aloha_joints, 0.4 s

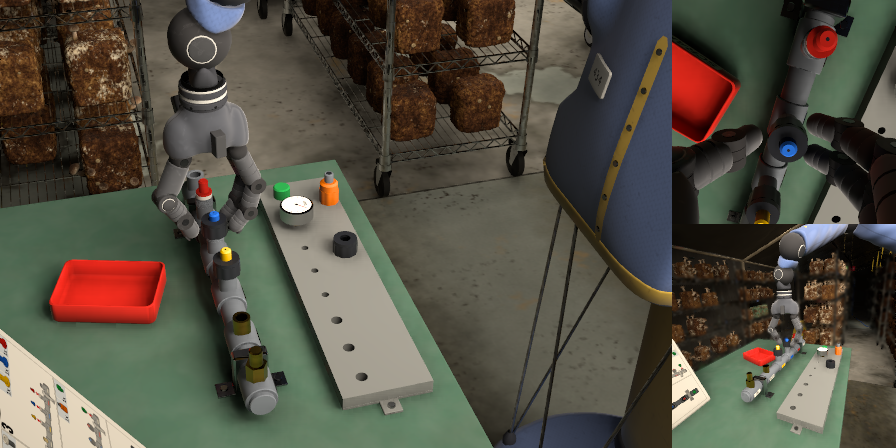R joints 126 20 -123 110 -60 25 -19, 714 -37 86, 1 1 -100, -97 -26 -2, 38, tips 0 -31 176, 15 29 178, -15 29 178. Torso joints 571. Camera 832 1075 862, -21 -79 -58, -97 25 1
[2.203, 0.352, -2.145, 1.911, -1.053, 0.432, -0.324, 0.25, 0.000, -0.031, 0.176, 0.015, 0.029, 0.178, -0.015, 0.029, 0.178, 0.571]

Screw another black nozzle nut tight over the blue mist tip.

[2.263, 0.310, -2.232, 1.920, -0.953, 0.465, -1.100, 0.25, 0.000, -0.031, 0.176, 0.015, 0.029, 0.178, -0.015, 0.029, 0.178, 0.570]
